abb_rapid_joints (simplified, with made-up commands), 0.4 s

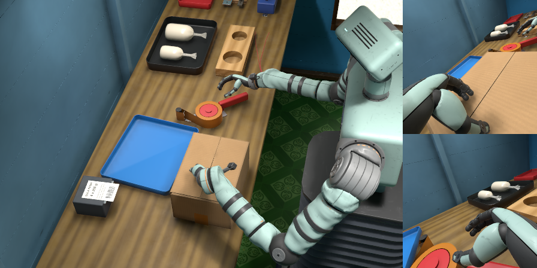R joints 7 23 12 74 68 -26 36, 534 -416 100, 67 58 -47, 65 -76 0, 40, tips 13 13 105, 17 66 105, 4 66 105. L joints 25 22 -23 98 67 -78 34, 473 72 159, -13 -35 -93, -89 46 -5, 51, tips 12 -7 104, 18 -70 106, 3 -71 105. Torso joints 338. Base. Camera 127 1134 1585, 21 -64 -73, -96 -26 -5
T_ROB_R: MoveAbsJ [7.0,23.4,12.0,74.5,68.1,-25.6,35.5], v10, fine, tool0;
T_ROB_R: g_MoveTo 40.0;
T_ROB_R: Set_thumb [12.6,13.2,104.7];
T_ROB_R: Set_index [17.4,65.7,105.3];
T_ROB_R: Set_middle [3.9,65.8,105.4];
T_ROB_L: MoveAbsJ [25.2,21.9,-23.0,97.9,66.7,-77.6,34.0], v10, fine, tool0;
T_ROB_L: g_MoveTo 51.3;
T_ROB_L: Set_thumb [12.5,-6.8,104.5];
T_ROB_L: Set_index [17.7,-70.5,105.5];
T_ROB_L: Set_middle [3.4,-70.8,105.1];
Set_torso [338.2];
Set_base [0.0,0.0,0.0];

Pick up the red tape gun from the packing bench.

T_ROB_R: MoveAbsJ [7.1,23.4,11.6,73.7,68.7,-24.8,34.6], v10, fine, tool0;
T_ROB_R: g_MoveTo 38.8;
T_ROB_R: Set_thumb [12.6,14.2,104.7];
T_ROB_R: Set_index [17.3,64.7,105.3];
T_ROB_R: Set_middle [3.9,65.6,105.4];
T_ROB_L: MoveAbsJ [25.0,21.7,-23.1,97.5,66.6,-77.2,33.6], v10, fine, tool0;
T_ROB_L: g_MoveTo 50.3;
T_ROB_L: Set_thumb [11.5,-8.8,104.5];
T_ROB_L: Set_index [17.7,-70.4,105.7];
T_ROB_L: Set_middle [2.4,-71.6,105.9];
